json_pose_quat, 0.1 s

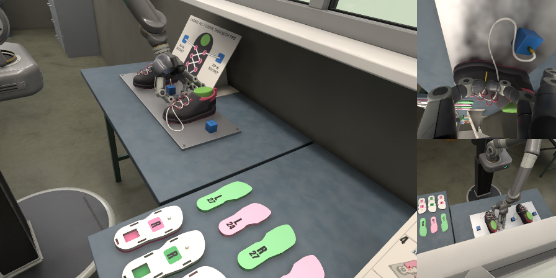R 562 -206 73, 8 -48 -87, 100 5 7, 0, tips 0 -14 157, 30 119 162, 0 8 159, -30 119 162. Base. Camera 50 -923 532, 56 59 -58, 76 -64 9
{"arm": {"position": [0.562, -0.206, 0.073], "rotation": [0.205, 0.674, 0.694, -0.149], "gripper": 0.000, "thumb": [0.000, -0.014, 0.157], "index": [0.030, 0.119, 0.162], "middle": [0.000, 0.008, 0.159], "ring": [-0.030, 0.119, 0.162]}, "base": [0.000, 0.000, 0.000]}

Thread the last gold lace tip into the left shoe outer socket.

{"arm": {"position": [0.560, -0.197, 0.074], "rotation": [0.209, 0.675, 0.694, -0.136], "thumb": [0.000, -0.007, 0.154], "index": [0.030, 0.111, 0.168], "middle": [0.000, -0.001, 0.154], "ring": [-0.030, 0.111, 0.168]}}
